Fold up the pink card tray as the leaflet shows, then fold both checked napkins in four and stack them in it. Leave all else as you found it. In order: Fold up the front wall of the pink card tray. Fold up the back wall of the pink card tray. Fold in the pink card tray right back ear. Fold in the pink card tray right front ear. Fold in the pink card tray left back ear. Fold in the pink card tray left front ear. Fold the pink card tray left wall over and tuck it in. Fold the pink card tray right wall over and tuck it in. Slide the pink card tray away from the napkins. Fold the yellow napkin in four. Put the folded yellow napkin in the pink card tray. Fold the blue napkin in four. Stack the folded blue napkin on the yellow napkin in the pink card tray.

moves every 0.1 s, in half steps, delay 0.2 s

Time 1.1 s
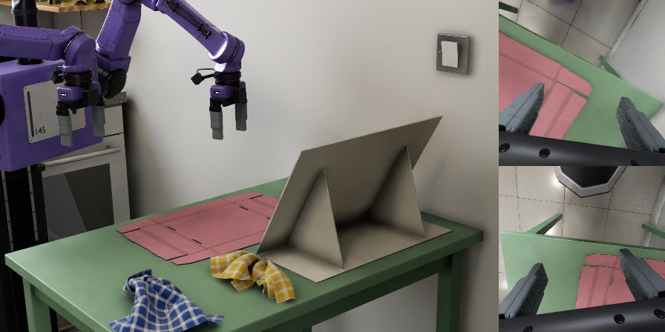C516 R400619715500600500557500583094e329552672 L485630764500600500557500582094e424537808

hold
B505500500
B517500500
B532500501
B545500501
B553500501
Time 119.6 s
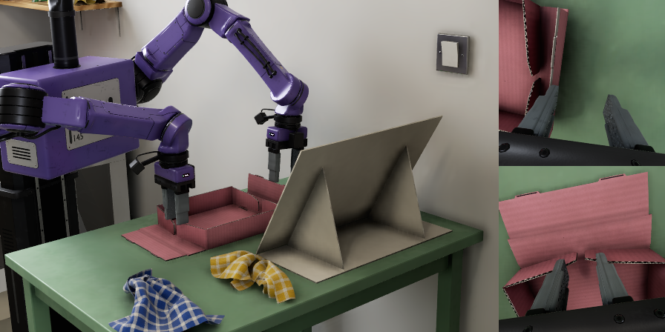C516 R455661687500600499439500579037e387583644 L518653736492600494579510561060e472552787

L471496476
L471500476499500503500
L471504476497500505500
L471508476496500506500
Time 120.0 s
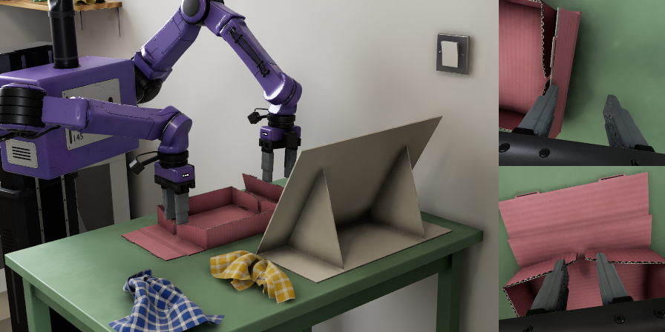C516 R455661687500600499439500579037e387583644 L513652732493600494579509561060e469550785

L473512475496500506500
R503508501 L473516475
L475518477497500505500
L476520478497500505500
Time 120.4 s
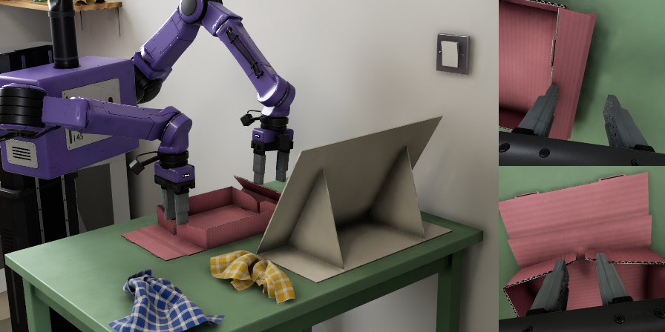C516 R455661687500600499439500579037e387583644 L508653728489599492579513560060e469551784

L479520482496500506500
L482520483
L488516489
hold
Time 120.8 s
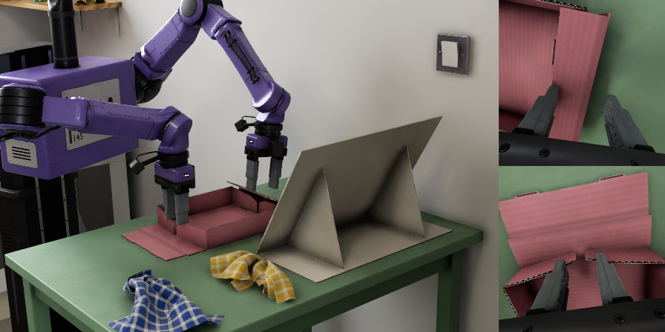C516 R455661687500600499439500579037e387583644 L503656724487599490578517560060e470552783

hold
hold
L494504494496500506497
L488506489493500511490
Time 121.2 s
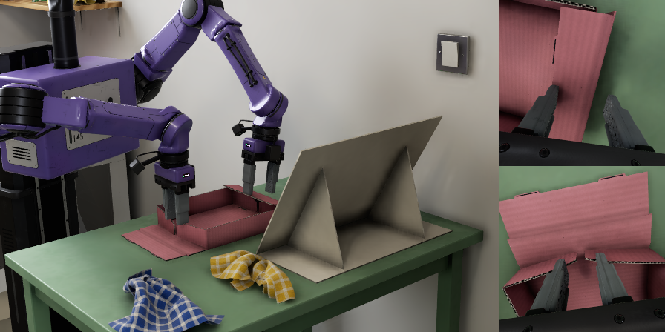C516 R455661687500600499439500579037e387583644 L502658723486598489578517560060e470552782

L482508485491500511500
L484508484493500511495
L485510486
L485514488499500503495
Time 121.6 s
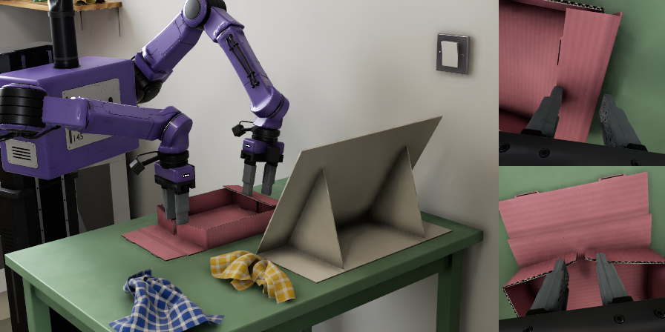C516 R455661687500600499439500579037e387583644 L500658722481597486577524559045e472554784

L489520491
L496522493501500497496
L501520497504498494500
L502520499507498489495
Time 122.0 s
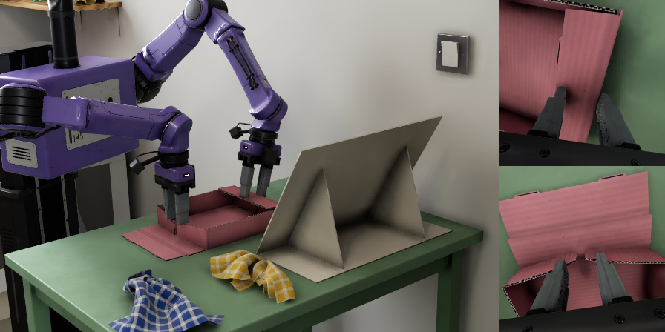C516 R455661687500600500439500579037e387583644 L498660720480597485577525559039e472554783

L502522499509500489500
L502520499509500489496
L502518499508500491500
hold
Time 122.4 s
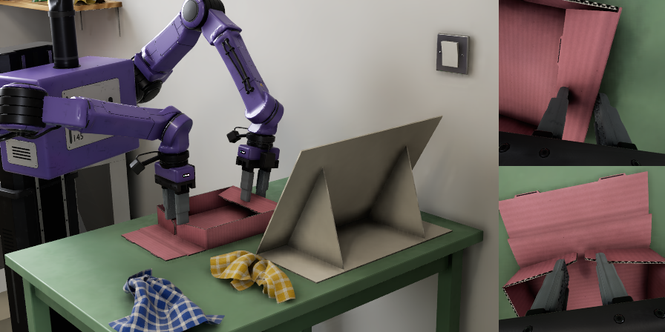C516 R455661687500600499439500579037e387583644 L498662720486598489578518560035e469554779

hold
hold
hold
hold
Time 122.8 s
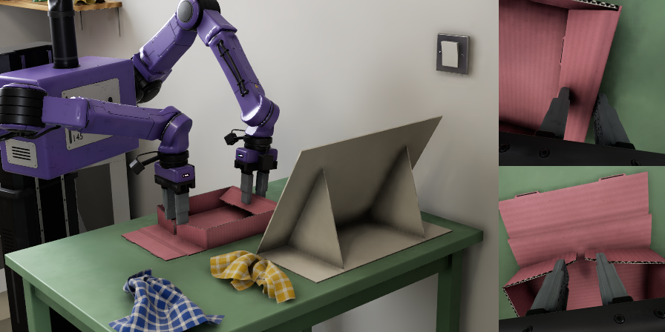C516 R455661687500600499439500580037e387583644 L498662721489599491579514560033e468553777

L502510499503500497497
L504512501504500494493
L505514503506500494500
L505516503508500491490
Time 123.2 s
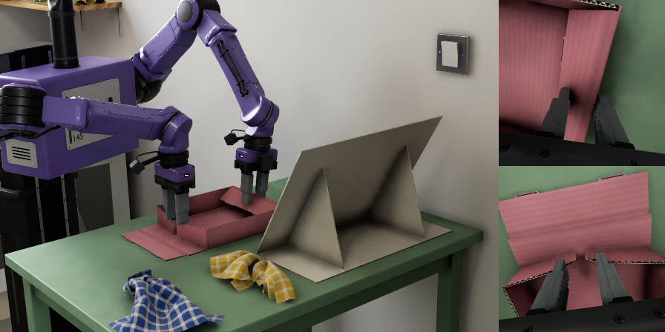C516 R455661687500600499439500580037e387583644 L498663721491599492579512560030e467553776

L505518503508500491500
L504518501506500492492
L502516499505500496500
hold
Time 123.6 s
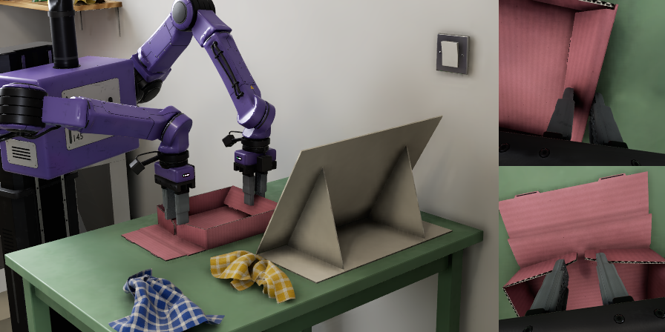C516 R455661687500600499439500579038e387583644 L499664721496600497580505560021e464553773

L499512498501498502490
L499512498501498502490
hold
hold
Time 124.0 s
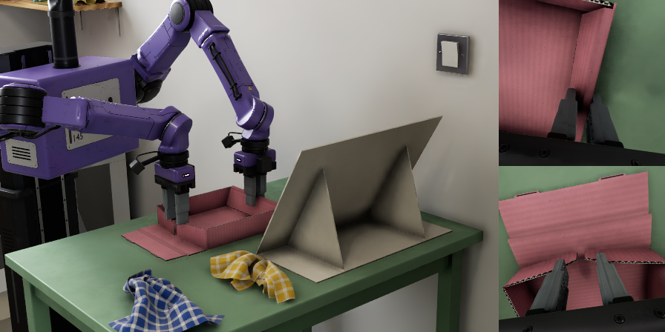C516 R455661687500600499439500579038e387583644 L500664722498600498579503561017e463553772

hold
R501502497 L501502497500500500500
hold
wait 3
L504510499502500499506
